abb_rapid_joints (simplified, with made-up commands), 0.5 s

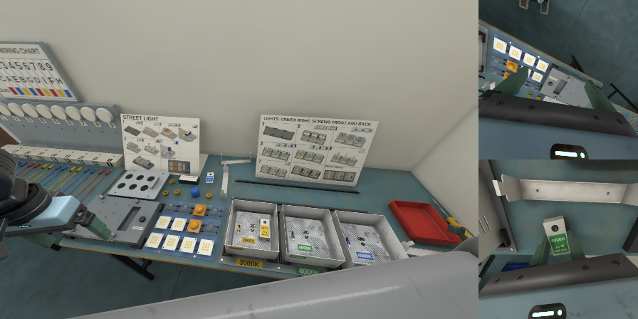R joints 65 104 -106 95 97 -40 -13, 152 -660 31, 0 0 -100, -3 -100 0, 33. L joints 107 78 -91 134 94 -92 56, 312 332 266, 0 0 -100, 1 100 0, 110. Torso joints 506. Base. Head -8 42. Camera 112 -12 638, 74 -10 -67, -14 -99 0
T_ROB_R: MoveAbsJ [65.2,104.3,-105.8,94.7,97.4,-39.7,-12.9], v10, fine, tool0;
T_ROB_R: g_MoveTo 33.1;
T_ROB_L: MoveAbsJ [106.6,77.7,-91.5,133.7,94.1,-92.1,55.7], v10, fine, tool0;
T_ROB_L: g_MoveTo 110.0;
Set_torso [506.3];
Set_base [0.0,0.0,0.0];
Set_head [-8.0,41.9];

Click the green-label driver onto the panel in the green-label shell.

T_ROB_R: MoveAbsJ [67.8,114.9,-92.2,108.4,93.6,-55.4,-5.3], v200, fine, tool0;
T_ROB_R: g_MoveTo 23.6;
T_ROB_L: MoveAbsJ [107.1,77.8,-91.1,133.9,94.4,-92.4,55.8], v10, fine, tool0;
Set_torso [504.5];
Set_base [0.0,-0.1,0.0];
Set_head [-8.1,41.8];
